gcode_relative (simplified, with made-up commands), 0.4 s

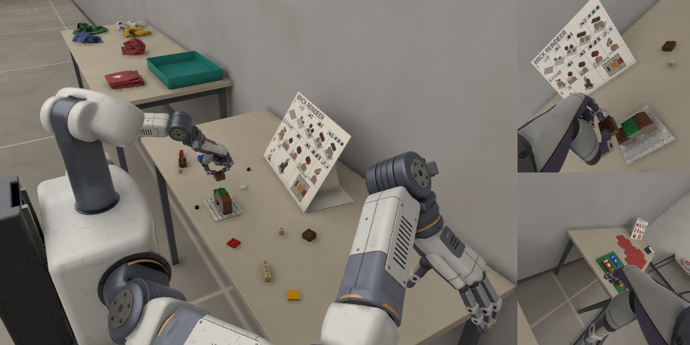R 497 -439 329, 1 0 -100, 42 -91 0, 96, tips 15 -12 123, 21 106 124, 4 106 125, -13 107 122, -28 104 102. L 454 408 120, 1 0 -100, -100 6 -1, 8, tips 18 -30 107, 19 -62 108, 6 -45 63, -10 -42 56, -22 -42 51. Base. Camera 25 -700 853, 39 75 -53, 88 -48 -2

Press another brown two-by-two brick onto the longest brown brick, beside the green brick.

T2 G91 G1 X-3.7 Y3.8 Z-34.1 A0.0 B0.0 C0.0 S0.0
T2 M100 (thumb) -0.9 3.0 1.2
T2 M100 (index) -1.5 -3.8 1.1
T2 M100 (middle) 0.0 0.0 1.1
T2 M100 (ring) 0.1 0.2 1.3
T2 M100 (little) 0.8 -0.1 1.3
